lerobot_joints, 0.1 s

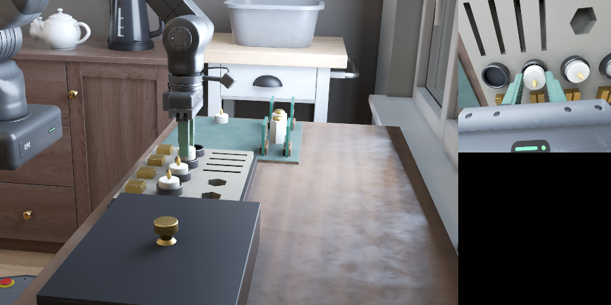R joints 7 47 89 0 44 -7, 545 -123 82, 0 0 -100, 1 -100 0, 36. Torso joints 435. Base. Camera 800 -1253 464, -14 94 -32, 99 15 1
{"j1.pos": 6.6, "j2.pos": 47.0, "j3.pos": 89.0, "j4.pos": -0.2, "j5.pos": 43.9, "j6.pos": -6.9, "grip.pos": 33, "t1.pos": 434.9, "forward.pos": 0.0, "left.pos": 0.0, "turn_left.pos": 0.0}

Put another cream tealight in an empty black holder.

{"j1.pos": 6.7, "j2.pos": 48.0, "j3.pos": 89.2, "j4.pos": -0.2, "j5.pos": 42.7, "j6.pos": -7.0, "grip.pos": 31, "t1.pos": 434.9, "forward.pos": 0.0, "left.pos": 0.0, "turn_left.pos": 0.0}
